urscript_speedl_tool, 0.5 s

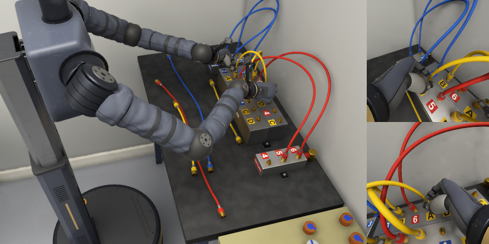R 320 903 1062, 15 61 78, 98 1 -19, 0, tips 18 38 124, 16 59 125, 7 45 63, -10 43 57, -22 42 51. L 215 903 1178, 64 77 -7, -11 0 -99, 1, tips 17 -34 124, 18 -55 125, 7 -45 63, -10 -43 57, -22 -41 51. Base. Camera 1888, 0 72 69, 100 0 0

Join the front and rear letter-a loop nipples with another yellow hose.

speedl(in_tool([0.009, -0.001, -0.096, 0.01, -0.07, -0.03]), a=5) # right
rq_move(228) # right
set_thumb([-0.004, -0.036, 0.006]) # right
set_index([-0.005, 0.030, 0.006]) # right
set_middle([-0.002, -0.003, 0.019]) # right
set_ring([0.001, -0.004, 0.015]) # right
set_little([0.001, -0.006, 0.017]) # right
speedl(in_tool([0.031, -0.001, -0.129, 0.01, -0.06, 0.03]), a=5) # left
rq_move(229) # left
set_thumb([-0.001, 0.031, 0.006]) # left
set_index([-0.006, -0.040, 0.008]) # left
set_middle([0.000, 0.003, 0.015]) # left
set_ring([0.000, 0.005, 0.013]) # left
set_little([0.002, 0.004, 0.015]) # left
set_base([0.000, 0.000, 0.000])
